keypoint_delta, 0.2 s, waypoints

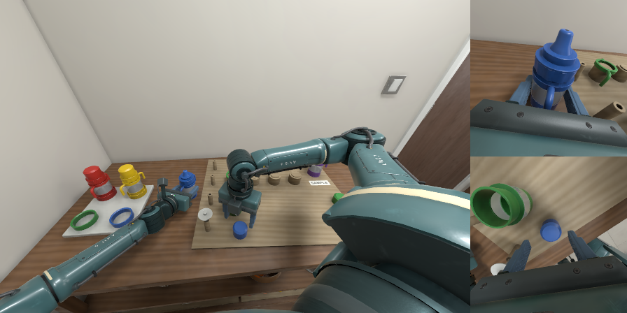R 12 434 298, -1 100 0, 92 0 -40, 73. L -193 469 467, 23 30 92, 97 1 -25, 57. Base. Head -35 34. Camera 1335, 0 56 83, 100 0 0

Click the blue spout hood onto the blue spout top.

R502514498500499500500499500 L501500500489500502508499498 B500500500 E505501
